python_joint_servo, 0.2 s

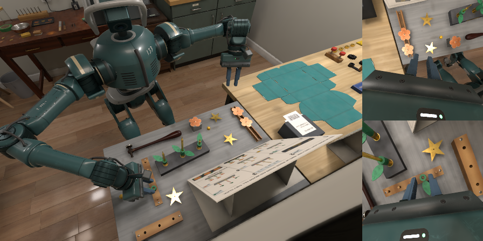R joints 96 58 -100 97 -74 61 -31, 518 -232 46, 20 40 -89, 90 -43 1, 30. L joints 98 70 -70 116 -78 92 9, 420 273 192, 27 -22 -93, -63 -77 0, 22. Torso joints 287. Base. Camera 749 -252 694, -49 36 -79, 62 78 -2
right.servo_j([1.677, 1.020, -1.744, 1.686, -1.300, 1.072, -0.534])
right.gripper.move(0.030)
left.servo_j([1.707, 1.230, -1.227, 2.029, -1.368, 1.611, 0.160])
left.gripper.move(0.022)
torso.move(0.287)
base.move(0.000, 0.000, 0.000)

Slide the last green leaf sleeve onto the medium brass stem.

right.servo_j([1.648, 1.007, -1.765, 1.681, -1.317, 1.025, -0.538])
left.servo_j([1.703, 1.234, -1.229, 2.033, -1.370, 1.606, 0.160])
torso.move(0.289)
